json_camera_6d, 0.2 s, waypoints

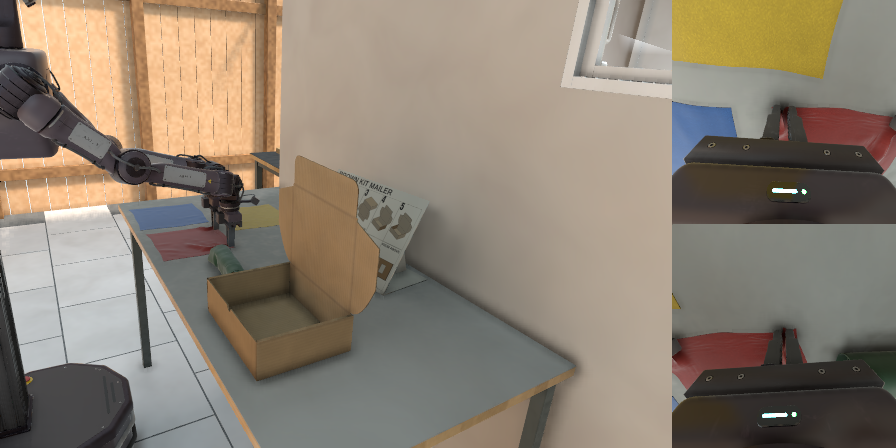R -363 63 1644, -6 93 35, 50 33 -80, 5. L -451 6 1785, -6 93 35, 50 33 -80, 10. Base. Camera 1461, 6 -94 -34
{"right": {"position": [-0.363, 0.063, 1.644], "rotation": [0.866, -0.127, 0.485, 0.497, 0.332, -0.802], "gripper": 0.005}, "left": {"position": [-0.451, 0.006, 1.785], "rotation": [0.864, -0.130, 0.487, 0.500, 0.331, -0.800], "gripper": 0.010}, "base": [0.000, 0.000, 0.000]}

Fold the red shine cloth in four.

{"right": {"position": [-0.366, 0.066, 1.648], "rotation": [0.865, -0.118, 0.488, 0.497, 0.332, -0.802], "gripper": 0.004}, "left": {"position": [-0.450, 0.010, 1.784], "rotation": [0.863, -0.125, 0.489, 0.501, 0.330, -0.800], "gripper": 0.006}, "base": [0.000, 0.000, 0.000]}
